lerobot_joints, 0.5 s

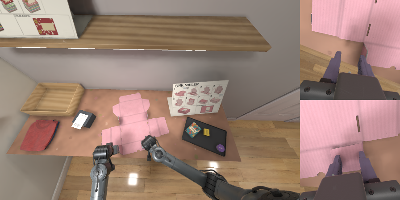R joints -3 9 -46 98 19 -83 30, 335 -35 24, 13 0 -99, -5 -100 -1, 40. L joints -19 4 -9 115 0 -88 7, 348 201 75, 14 -1 -99, -5 -100 0, 40. Torso joints 742. Base. Camera 224 -18 878, 47 -13 -87, -27 -96 0
{"right_j1.pos": -3.5, "right_j2.pos": 8.5, "right_j3.pos": -46.0, "right_j4.pos": 97.8, "right_j5.pos": 19.3, "right_j6.pos": -83.5, "right_j7.pos": 30.3, "right_grip.pos": 42, "left_j1.pos": -18.5, "left_j2.pos": 4.4, "left_j3.pos": -9.3, "left_j4.pos": 115.1, "left_j5.pos": -0.2, "left_j6.pos": -88.2, "left_j7.pos": 7.4, "left_grip.pos": 42, "t1.pos": 741.8, "forward.pos": 0.0, "left.pos": 0.0, "turn_left.pos": 0.0}

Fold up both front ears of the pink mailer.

{"right_j1.pos": -3.1, "right_j2.pos": 8.7, "right_j3.pos": -46.8, "right_j4.pos": 97.0, "right_j5.pos": 19.7, "right_j6.pos": -83.0, "right_j7.pos": 30.9, "right_grip.pos": 42, "left_j1.pos": -15.5, "left_j2.pos": 8.6, "left_j3.pos": -20.3, "left_j4.pos": 110.8, "left_j5.pos": 3.0, "left_j6.pos": -85.7, "left_j7.pos": 15.9, "left_grip.pos": 42, "t1.pos": 741.4, "forward.pos": -0.1, "left.pos": 0.0, "turn_left.pos": 0.0}
